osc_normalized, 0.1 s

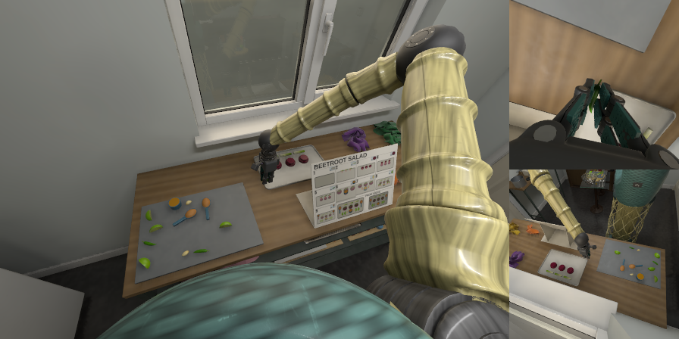R 680 -228 96, -1 0 -100, 100 9 -1, 12. Base. Head -15 48. Camera 127 -21 815, 65 -17 -74, -26 -97 0

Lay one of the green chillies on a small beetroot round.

[0.087, -0.113, 0.000, 0.000, 0.002, 0.065, 0.82, 0.000, 0.000, 0.000, 0.000, 0.000]
